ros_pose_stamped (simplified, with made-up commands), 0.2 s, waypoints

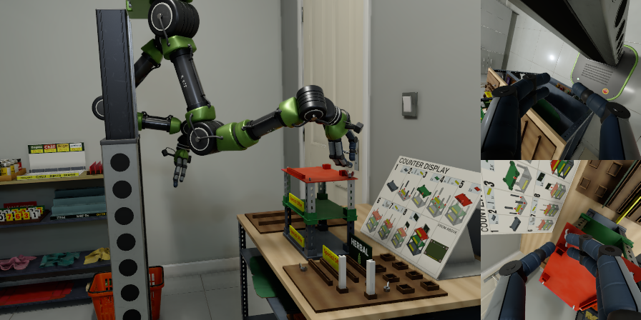R 556 -425 294, 40 21 -89, -77 -45 -45, 15, tips 0 -17 146, 12 16 147, -12 16 146. L 75 130 163, -21 -64 -74, -25 76 -60, 32, tips 0 25 145, 12 -24 147, -12 -24 146. Base. Camera 18 -1547 474, 19 97 -14, 98 -19 -3
right_pose: {position: {x: 0.5561, y: -0.4253, z: 0.2943}, orientation: {x: -0.842, y: 0.487, z: -0.121, w: 0.198}}
right_gripper: {position: 0.0155}
right_thumb: {thumb_x: 0.0000, thumb_y: -0.0169, thumb_z: 0.1456}
right_index: {index_x: 0.0115, index_y: 0.0155, index_z: 0.1468}
right_middle: {middle_x: -0.0115, middle_y: 0.0158, middle_z: 0.1465}
left_pose: {position: {x: 0.0748, y: 0.1302, z: 0.1631}, orientation: {x: 0.081, y: -0.928, z: 0.334, w: 0.143}}
left_gripper: {position: 0.0321}
left_thumb: {thumb_x: 0.0000, thumb_y: 0.0253, thumb_z: 0.1453}
left_index: {index_x: 0.0115, index_y: -0.0236, index_z: 0.1466}
left_middle: {middle_x: -0.0115, middle_y: -0.0242, middle_z: 0.1464}
base: {forward: 0.0000, left: 0.0000, turn_left: 0.000}

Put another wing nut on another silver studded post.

right_pose: {position: {x: 0.5560, y: -0.4245, z: 0.2944}, orientation: {x: -0.842, y: 0.487, z: -0.121, w: 0.198}}
right_gripper: {position: 0.0153}
right_thumb: {thumb_x: 0.0000, thumb_y: -0.0166, thumb_z: 0.1456}
right_index: {index_x: 0.0115, index_y: 0.0160, index_z: 0.1474}
right_middle: {middle_x: -0.0115, middle_y: 0.0162, middle_z: 0.1472}
left_pose: {position: {x: 0.0748, y: 0.1309, z: 0.1630}, orientation: {x: 0.081, y: -0.928, z: 0.334, w: 0.143}}
left_gripper: {position: 0.0323}
left_thumb: {thumb_x: 0.0000, thumb_y: 0.0248, thumb_z: 0.1450}
left_index: {index_x: 0.0115, index_y: -0.0234, index_z: 0.1459}
left_middle: {middle_x: -0.0115, middle_y: -0.0243, middle_z: 0.1463}
base: {forward: 0.0000, left: -0.0174, turn_left: 0.000}
